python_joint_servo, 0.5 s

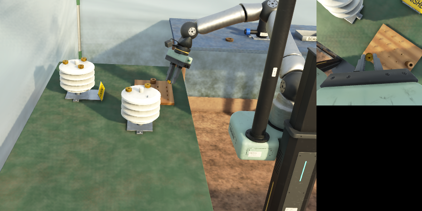R joints -2 56 82 110 -48 53 -30, 249 461 108, -24 30 -92, 78 63 0, 22. Torso joints 495. Base. Camera -1235 608 774, 88 -6 -47, -3 -100 6
arm.servo_j([-0.033, 0.982, 1.434, 1.911, -0.841, 0.925, -0.523])
arm.gripper.move(0.022)
torso.move(0.495)
base.move(0.000, 0.000, 0.000)

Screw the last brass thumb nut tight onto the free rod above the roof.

arm.servo_j([-0.435, 0.988, 1.503, 1.671, -0.843, 1.344, -0.951])
arm.gripper.move(0.000)
